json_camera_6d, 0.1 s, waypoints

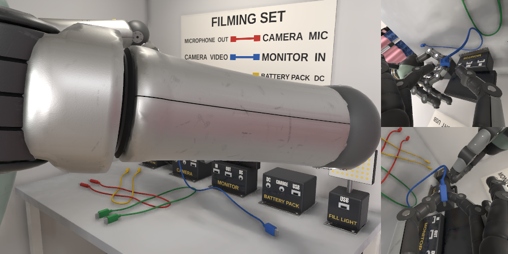R 27 43 957, -57 5 82, 24 -94 23, 5, tips 0 -13 144, 23 76 146, 0 9 147, -23 76 146. L -11 7 968, 46 87 -19, -2 22 97, 38, tips 0 29 145, 23 -99 132, 0 -27 147, -23 -99 132. Base. Camera 395, 0 -98 -20
{"right": {"position": [0.027, 0.043, 0.957], "rotation": [-0.786, -0.330, -0.523, 0.244, -0.943, 0.228], "gripper": 0.005, "thumb": [0.000, -0.013, 0.144], "index": [0.023, 0.076, 0.146], "middle": [0.000, 0.009, 0.147], "ring": [-0.023, 0.076, 0.146]}, "left": {"position": [-0.011, 0.007, 0.968], "rotation": [-0.887, 0.446, -0.122, -0.023, 0.221, 0.975], "gripper": 0.038, "thumb": [0.000, 0.029, 0.145], "index": [0.023, -0.099, 0.132], "middle": [0.000, -0.027, 0.147], "ring": [-0.023, -0.099, 0.132]}, "base": [0.000, 0.000, 0.000]}

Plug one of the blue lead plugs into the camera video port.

{"right": {"position": [0.027, 0.043, 0.957], "rotation": [-0.788, -0.341, -0.512, 0.253, -0.938, 0.236], "gripper": 0.000, "thumb": [0.000, -0.002, 0.140], "index": [0.023, 0.076, 0.146], "middle": [0.000, -0.010, 0.137], "ring": [-0.023, 0.076, 0.146]}, "left": {"position": [0.003, 0.030, 0.964], "rotation": [-0.873, 0.472, -0.120, 0.000, 0.246, 0.969], "gripper": 0.014, "thumb": [0.000, 0.021, 0.143], "index": [0.023, -0.102, 0.129], "middle": [0.000, -0.015, 0.144], "ring": [-0.023, -0.102, 0.129]}, "base": [0.000, 0.000, 0.000]}
